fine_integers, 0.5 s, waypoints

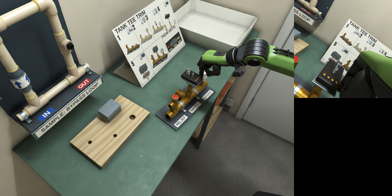R 586 -364 174, 19 -9 -98, 87 -44 21, 0, tips 21 44 80, 17 49 125, 6 44 74, -10 40 66. Base. Camera 666 288 773, 14 -63 -77, -98 -21 -1
58561,-36386,17438,25190,15500,1669,0,2074,4436,8033,1704,4869,12474,602,4375,7441,-980,4048,6577,0,0,0

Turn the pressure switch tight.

62309,-31178,17303,24207,17092,1851,0,2132,4493,8048,1729,4617,12432,604,4374,7431,-995,4015,6626,11,0,2
